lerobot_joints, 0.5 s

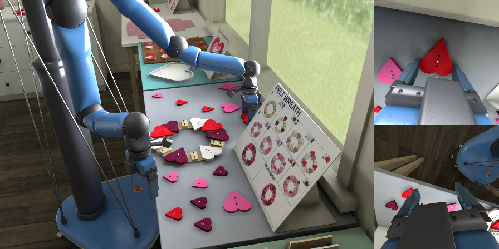R joints 43 -7 120 0 -114 92, 301 -419 67, 0 0 -100, -72 70 0, 90. L joints -12 40 44 0 -84 24, 641 101 12, 0 0 -100, 22 -97 0, 82. Torso joints 648. Base. Camera 551 -1211 795, -11 84 -53, 99 11 -4
{"right_j1.pos": 42.6, "right_j2.pos": -6.6, "right_j3.pos": 120.2, "right_j4.pos": -0.1, "right_j5.pos": -113.7, "right_j6.pos": 91.7, "right_grip.pos": 96, "left_j1.pos": -11.5, "left_j2.pos": 39.8, "left_j3.pos": 43.9, "left_j4.pos": 0.0, "left_j5.pos": -83.7, "left_j6.pos": 24.4, "left_grip.pos": 88, "t1.pos": 647.6, "forward.pos": 0.0, "left.pos": 0.0, "turn_left.pos": 0.0}

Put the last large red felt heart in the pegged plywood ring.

{"right_j1.pos": 42.7, "right_j2.pos": -6.6, "right_j3.pos": 120.2, "right_j4.pos": 0.0, "right_j5.pos": -113.7, "right_j6.pos": 91.6, "right_grip.pos": 96, "left_j1.pos": -13.6, "left_j2.pos": 36.4, "left_j3.pos": 57.2, "left_j4.pos": 0.0, "left_j5.pos": -93.5, "left_j6.pos": 31.9, "left_grip.pos": 87, "t1.pos": 647.5, "forward.pos": -0.1, "left.pos": -0.2, "turn_left.pos": 0.0}
